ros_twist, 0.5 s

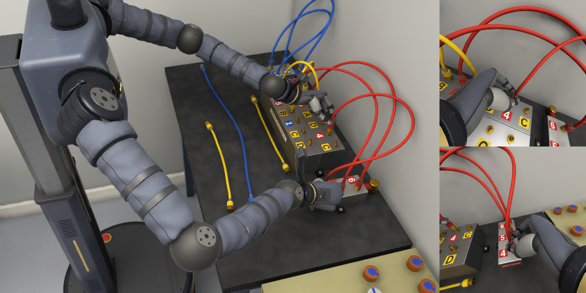R 639 -242 958, 31 66 -69, 91 -42 1, 0, tips 15 36 125, 16 57 126, 6 45 63, -10 43 56, -22 41 51. L 739 -35 999, 44 -63 -63, -82 -57 0, 0, tips 15 -36 124, 16 -57 126, 7 -45 63, -10 -43 56, -22 -42 51. Base. Camera 176 -897 1888, 16 67 -72, 97 -23 0

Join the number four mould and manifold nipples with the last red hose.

right_twist: {linear: {x: -0.001, y: 0.000, z: -0.019}, angular: {x: 0.00, y: 0.00, z: 0.00}}
right_gripper: {position: 0.000}
right_thumb: {thumb_x: 0.000, thumb_y: 0.000, thumb_z: 0.000}
right_index: {index_x: 0.000, index_y: 0.000, index_z: 0.000}
right_middle: {middle_x: 0.000, middle_y: 0.000, middle_z: 0.000}
right_ring: {ring_x: 0.000, ring_y: 0.000, ring_z: 0.000}
right_little: {little_x: 0.000, little_y: 0.000, little_z: 0.000}
left_twist: {linear: {x: 0.000, y: 0.001, z: -0.020}, angular: {x: 0.00, y: 0.00, z: 0.00}}
left_gripper: {position: 0.000}
left_thumb: {thumb_x: 0.000, thumb_y: 0.000, thumb_z: 0.000}
left_index: {index_x: 0.000, index_y: 0.000, index_z: 0.000}
left_middle: {middle_x: 0.000, middle_y: 0.000, middle_z: 0.000}
left_ring: {ring_x: 0.000, ring_y: 0.000, ring_z: 0.000}
left_little: {little_x: 0.000, little_y: 0.000, little_z: 0.000}
cmd_vel: {linear: {x: 0.000, y: 0.000}, angular: {z: 0.000}}
